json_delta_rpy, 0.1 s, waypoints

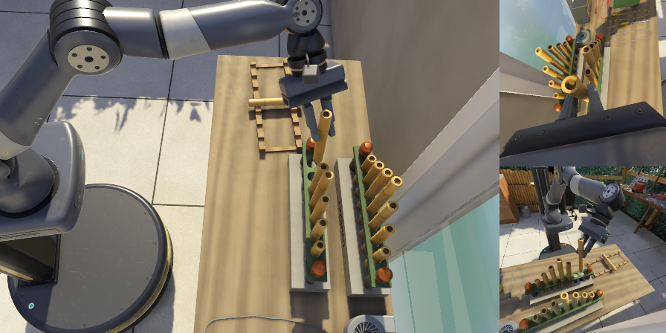R 722 -72 274, 21 -62 -76, -98 -19 -11, 21. Base. Camera 508 -436 903, 9 44 -89, 99 -15 3

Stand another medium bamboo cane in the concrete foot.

{"arm": {"position": {"x": 1.1, "y": -18.9, "z": -23.4}, "rotation": {"roll": -0.9, "pitch": 5.6, "yaw": 3.4}, "grip": 0.00}, "base": {"forward": -0.2, "left": -0.5, "turn_left": 0.0}}
